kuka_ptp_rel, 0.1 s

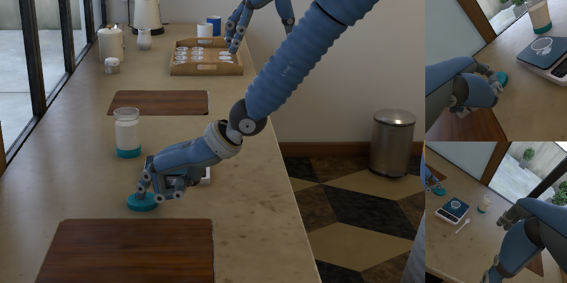R joints 152 45 34 125 -97 -49 73, 615 -281 304, 0 0 -100, 100 0 0, 154, tips 26 -17 196, 37 167 199, 7 168 200, -22 168 194. L joints 114 4 11 82 -7 10 -11, 862 168 19, 11 -3 -99, -96 26 -12, 0, tips 56 -124 151, 50 -176 193, 9 -64 103, -18 -60 95. Torso joints 340. Camera 804 1406 717, -2 -92 -39, -100 2 0

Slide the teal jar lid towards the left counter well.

L: PTP_REL {A1 0.97, A2 0.00, A3 -0.03, A4 0.38, A5 0.09, A6 -0.58, A7 0.08}
